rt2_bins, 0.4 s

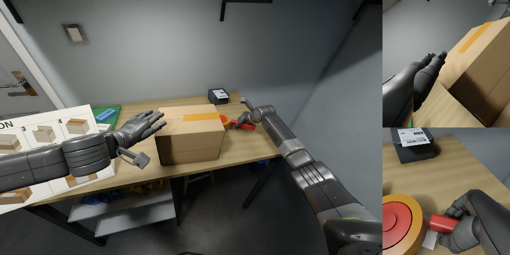R 651 -438 25, 28 43 -86, 73 -68 -10, 19, tips 13 27 124, 17 64 126, 4 59 124, -12 53 119, -29 58 109. L 468 20 194, 35 -22 -91, -77 49 -41, 28, tips 56 -104 74, 27 -143 97, 4 -150 106, -18 -145 97, -40 -123 85. Base. Head -15 38. Camera 102 -23 558, 72 -20 -66, -25 -97 1

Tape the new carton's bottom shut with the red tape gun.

0 128 128 128 128 128 128 142 130 122 128 131 136 128 129 143 128 127 144 130 129 141 128 128 128 128 128 128 128 182 128 128 128 128 128 128 128 128 128 128 128 128 128 128 128 128 128 128 128 128
